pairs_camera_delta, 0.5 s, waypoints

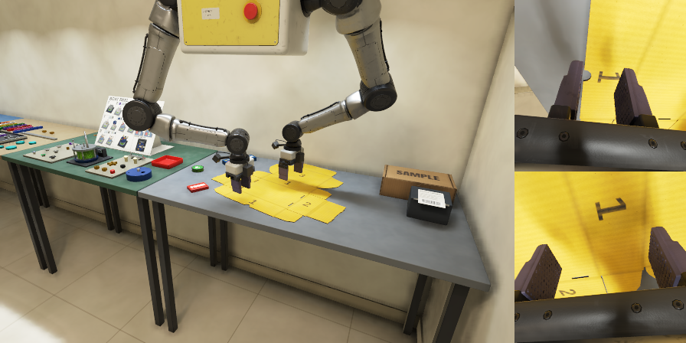R 137 6 1199, -1 93 37, 65 -27 71, 94. L -57 55 1061, 4 90 43, 65 -35 67, 36. Base. Camera 503, 2 -93 -37

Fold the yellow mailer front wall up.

R: position x=+0 y=+4 z=+1 rotation rx=+0.1 ry=-1.2 rz=-0.4 | L: position x=+0 y=+7 z=-3 rotation rx=-0.1 ry=-1.4 rz=-0.4 | base forward=+0 left=+0 turn_left=+0.0
